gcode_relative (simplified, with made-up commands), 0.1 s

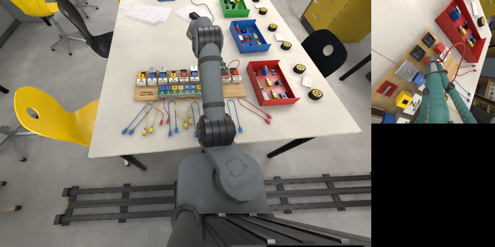R 679 -63 67, 2 -62 -78, 4 -78 62, 20. Base. Head 0 63. Camera 3 169 699, 45 0 -89, 0 -100 0

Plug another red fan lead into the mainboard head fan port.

G91 G1 X-0.2 Y1.3 Z2.3 A0.0 B0.0 C0.0 S24.5
